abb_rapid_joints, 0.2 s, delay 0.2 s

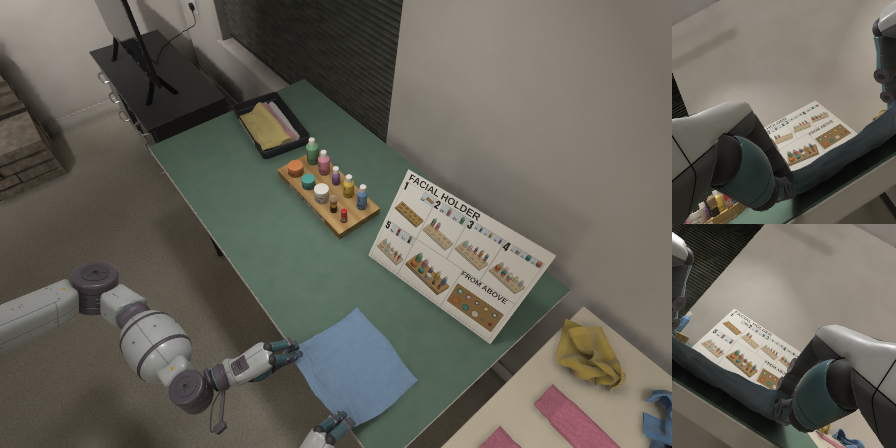R joints 44 41 -4 116 16 -25 27, 820 -335 48, 81 13 -58, 57 10 82, 0, tips 22 49 154, 30 67 155, 6 61 154. L joints 95 22 -81 108 -29 -72 85, 824 -138 46, 81 -15 -57, -56 11 -82, 0, tips 19 -48 154, 26 -63 155, 6 -61 154. Torso joints 278. Base. Camera 698 -482 1054, 37 48 -80, 79 -62 -1
T_ROB_R: MoveAbsJ [43.8,40.7,-4.2,115.5,15.9,-24.6,26.8], vmax, fine, tool0;
T_ROB_R: g_MoveTo 0.0;
T_ROB_R: Set_thumb [22.4,49.2,154.1];
T_ROB_R: Set_index [30.3,66.6,155.4];
T_ROB_R: Set_middle [6.0,61.0,154.4];
T_ROB_L: MoveAbsJ [95.2,22.4,-81.1,108.1,-29.0,-71.5,85.2], vmax, fine, tool0;
T_ROB_L: g_MoveTo 0.0;
T_ROB_L: Set_thumb [19.2,-48.3,153.6];
T_ROB_L: Set_index [25.7,-63.2,154.6];
T_ROB_L: Set_middle [6.2,-60.5,154.4];
Set_torso [278.2];
Set_base [0.0,0.0,0.0];

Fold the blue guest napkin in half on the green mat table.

T_ROB_R: MoveAbsJ [56.6,49.8,-9.6,118.4,27.7,-43.4,28.6], vmax, fine, tool0;
T_ROB_R: g_MoveTo 0.6;
T_ROB_R: Set_thumb [24.5,76.7,143.3];
T_ROB_R: Set_index [28.9,48.0,147.5];
T_ROB_R: Set_middle [6.7,52.7,149.8];
T_ROB_L: MoveAbsJ [103.0,21.3,-75.0,110.8,-6.1,-76.6,74.2], vmax, fine, tool0;
T_ROB_L: Set_thumb [23.9,-74.0,144.1];
T_ROB_L: Set_index [29.0,-44.3,147.3];
T_ROB_L: Set_middle [6.8,-52.6,150.3];
Set_base [0.1,-0.1,0.0];
